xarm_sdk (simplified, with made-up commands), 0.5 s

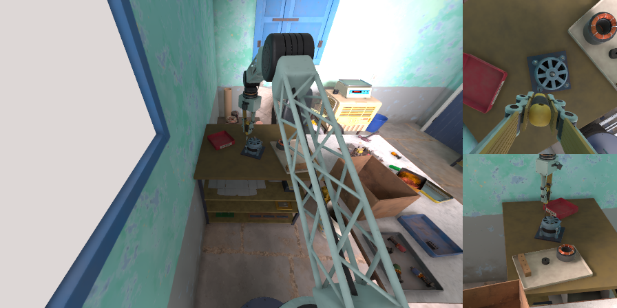R 1035 110 220, 0 0 -100, -64 -77 0, 29. Base. Camera 64 211 837, 75 1 -66, 1 -100 0
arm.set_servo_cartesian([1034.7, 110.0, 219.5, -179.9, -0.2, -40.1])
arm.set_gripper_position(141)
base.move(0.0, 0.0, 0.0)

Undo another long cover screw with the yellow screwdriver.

arm.set_servo_cartesian([1035.0, 110.1, 225.1, -180.0, -0.1, -50.2])
arm.set_gripper_position(1)
base.move(0.0, -0.1, 0.0)
